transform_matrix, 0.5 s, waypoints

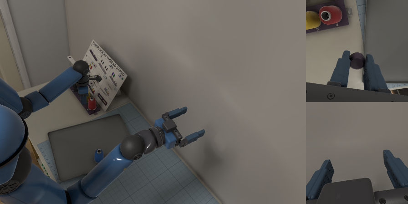R 614 -309 574, 98 -17 9, -17 -99 0, 94. L 507 280 184, 0 0 -100, -37 -93 0, 27. Base. Camera 111 -554 1198, 52 45 -73, 77 -62 17
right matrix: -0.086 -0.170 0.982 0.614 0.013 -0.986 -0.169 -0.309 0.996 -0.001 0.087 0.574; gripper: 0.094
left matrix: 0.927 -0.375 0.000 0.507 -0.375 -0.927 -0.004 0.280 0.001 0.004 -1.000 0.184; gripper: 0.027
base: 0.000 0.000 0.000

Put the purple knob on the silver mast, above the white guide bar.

right matrix: -0.086 -0.170 0.982 0.614 0.013 -0.985 -0.170 -0.309 0.996 -0.001 0.087 0.574
left matrix: 1.000 0.015 0.007 0.568 0.015 -1.000 0.001 0.417 0.007 -0.001 -1.000 0.261; gripper: 0.020
